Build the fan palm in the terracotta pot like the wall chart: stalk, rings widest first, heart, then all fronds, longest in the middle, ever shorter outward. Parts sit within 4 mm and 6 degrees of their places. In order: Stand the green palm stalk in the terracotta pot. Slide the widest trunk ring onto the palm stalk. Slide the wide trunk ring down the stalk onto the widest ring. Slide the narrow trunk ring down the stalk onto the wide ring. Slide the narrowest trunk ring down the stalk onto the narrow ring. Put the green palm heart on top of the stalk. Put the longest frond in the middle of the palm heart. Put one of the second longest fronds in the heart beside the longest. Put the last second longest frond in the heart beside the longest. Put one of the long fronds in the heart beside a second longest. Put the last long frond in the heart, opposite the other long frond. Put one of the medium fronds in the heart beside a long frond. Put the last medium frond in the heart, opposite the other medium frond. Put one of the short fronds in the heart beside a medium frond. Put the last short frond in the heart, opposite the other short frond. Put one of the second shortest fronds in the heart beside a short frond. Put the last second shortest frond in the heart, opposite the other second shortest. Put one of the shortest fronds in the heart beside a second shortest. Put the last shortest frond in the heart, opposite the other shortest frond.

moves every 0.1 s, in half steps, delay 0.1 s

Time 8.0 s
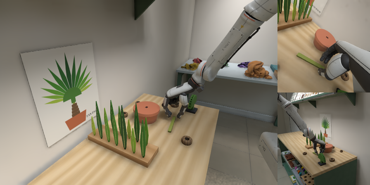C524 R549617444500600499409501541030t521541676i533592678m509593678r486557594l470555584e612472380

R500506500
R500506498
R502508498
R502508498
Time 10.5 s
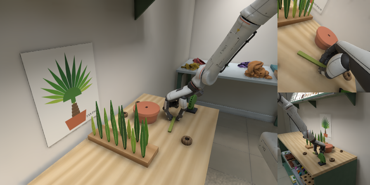C524 R549622444500600500409500541016t522547676i534584678m509584678r486557594l470555584e610474383

Rt500504500i500495500m500494500
Rt500499500i500494500m500500499
Rt500505499i499498499m500497498r500501499
Rt501510497i499497498m500495497r500501497l501501497
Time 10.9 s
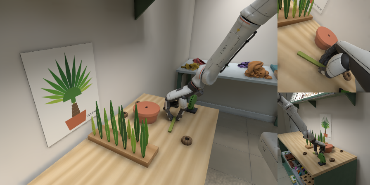C524 R549622444500600500409500541013t521546677i534580679m509581679r486557594l470555584e610474383

Rt501515496i499496498m500494498r500500496l501501496
Ri499495498r500500496
Ri499494498m499493498r500500496l501501496
Rr500500496
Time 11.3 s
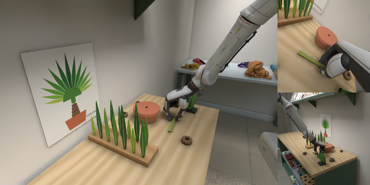C524 R549622444500600500409500541011t522548677i534581678m509581678r486557590l470556581e610474383

Rr500501496l500501497
Rm500494497r500501496l500501497
R500496498498502502500
R500480498488512507500r499501496l500501497
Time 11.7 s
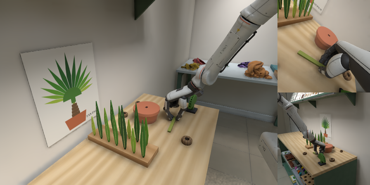C524 R549622444500600500409500541011t522548677i534580678m509580678r486558584l470558576e610474383

R498464496479522511500
R498466496475526514500r499501497l500501497
R498480494475526512500
R498486496475524512500r500502499
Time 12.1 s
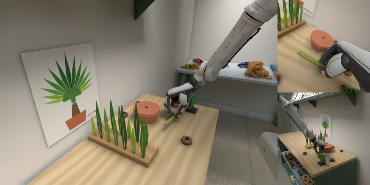C524 R548616443493599488415500553011t522548677i534580678m509580678r486558581l469559573e612472382

R498486496473524512500
R498486494473524512500
R496486492473524510500r500502499
R496486494473524510500
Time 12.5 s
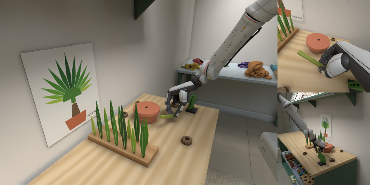C524 R546613441479592468428507569011t522548677i534580678m509580678r486560580l469559572e614473383

R496486494471524510500
R496486494470524508500
R496486494472522508500
R496486496472522508500
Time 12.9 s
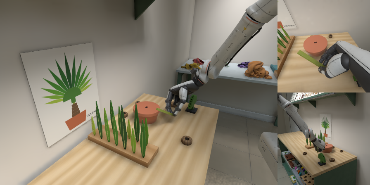C524 R545610439468583455439518577011t522548677i534580678m509580678r486561579l469559572e615473385

R496486494470522506500
R494486494470522506500
R494486494470520506500
R494486496468520506500
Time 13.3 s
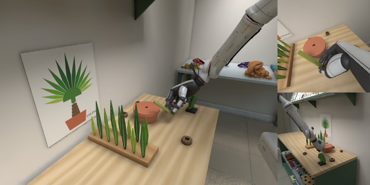C524 R542606437454568444453535581011t522548677i534580678m509580678r486561579l469559572e616474386

R492486497468522506500
R492486495470522506500
R494486494470520504500
R494486496468520504500
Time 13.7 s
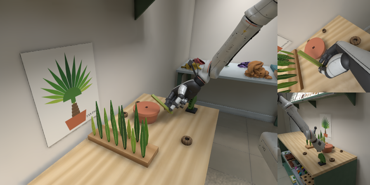C524 R540603436443554438464551578011t522548677i534580678m509580678r486561579l469559572e616475388

R492486497468520504500
R492486497468520504500
R492486497468518504500
R492486497468518504500
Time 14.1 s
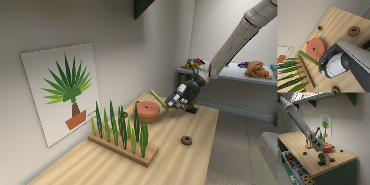C524 R538599436432537437474568568011t522548677i534580678m509580678r486561579l469559572e616477390

R490486497468518504500
R490486497468518504500
R490488499466518502500
R490488499466518502500
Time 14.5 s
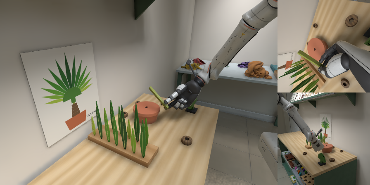C524 R534595435421518441482585550011t522548677i534580678m509580678r486561579l469559572e616478392

R490486499468518502500
R490486497468518502500
R490486497466516502500
R490488499466516502500
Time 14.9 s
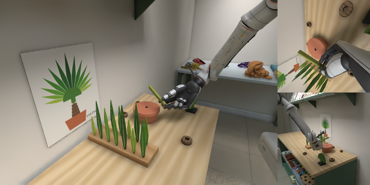C524 R532592436414505449486594532011t522548677i534580678m509580678r486561579l469559572e616479393

R490488501466516502500
R490486499466516504500
R488486499466516504500t501514496m499495498
R488486499468516502500
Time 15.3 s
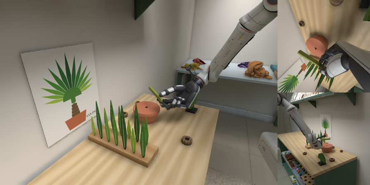C524 R529588437408492461488599508011t522548677i534580678m509580678r486561579l469559572e615480394

R488486501466516502500
R488486501466514502500
R488486501466514502500
R488486501466514502500
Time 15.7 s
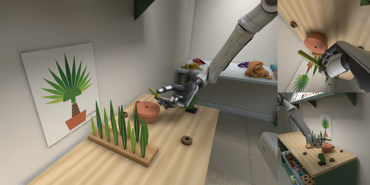C524 R525585438404482478486597481011t522548677i534580678m508581678r486561579l469559572e614481395

R488486501466514502500
R488486501466514504500
R488486501466512504500
R488486501464512502500
